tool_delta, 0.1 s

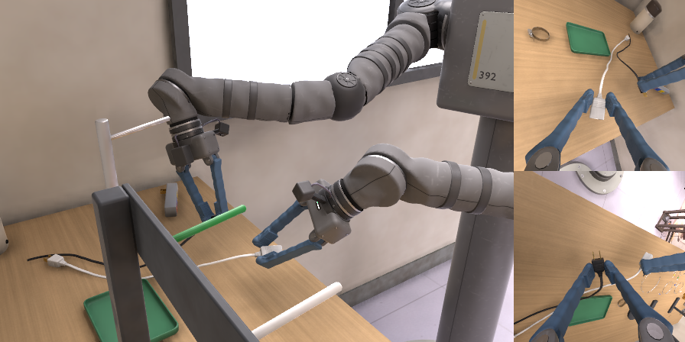R -91 472 811, 29 92 -27, 81 -38 -44, 20. L 8 482 697, -74 66 14, -15 -37 92, 24. Camera 575, -1 42 91, 100 1 0

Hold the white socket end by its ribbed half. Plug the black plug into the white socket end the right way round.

R498512494492496477481 L508497498497505486476
